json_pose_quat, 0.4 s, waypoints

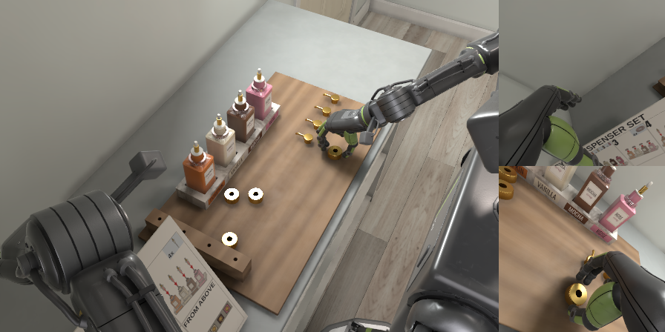R 360 -310 35, 0 1 -100, 100 -4 0, 41, tips 15 21 124, 24 76 125, 6 76 125, -10 41 65, -21 39 59. L 467 354 411, 0 0 -100, -100 0 0, 96, tips 15 12 123, 21 -106 124, 4 -106 125, -13 -107 122, -28 -104 102. Base. Camera 158 455 920, 32 -54 -78, -86 -51 -1
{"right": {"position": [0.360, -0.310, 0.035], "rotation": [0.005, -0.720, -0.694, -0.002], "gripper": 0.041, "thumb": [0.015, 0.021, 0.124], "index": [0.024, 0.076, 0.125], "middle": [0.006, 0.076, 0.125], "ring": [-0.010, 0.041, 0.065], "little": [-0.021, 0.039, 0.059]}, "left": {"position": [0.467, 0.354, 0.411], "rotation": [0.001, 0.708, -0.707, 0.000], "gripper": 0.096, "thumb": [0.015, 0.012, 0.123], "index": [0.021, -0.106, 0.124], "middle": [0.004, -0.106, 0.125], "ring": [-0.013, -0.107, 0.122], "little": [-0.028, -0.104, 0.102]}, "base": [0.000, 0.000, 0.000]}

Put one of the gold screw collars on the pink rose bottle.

{"right": {"position": [0.360, -0.310, 0.029], "rotation": [0.004, -0.718, -0.696, 0.000], "gripper": 0.017, "thumb": [0.015, 0.029, 0.123], "index": [0.023, 0.072, 0.124], "middle": [0.006, 0.071, 0.124], "ring": [-0.010, 0.040, 0.065], "little": [-0.021, 0.040, 0.058]}, "left": {"position": [0.467, 0.354, 0.412], "rotation": [0.001, 0.707, -0.707, 0.001]}, "base": [0.000, -0.001, 0.000]}
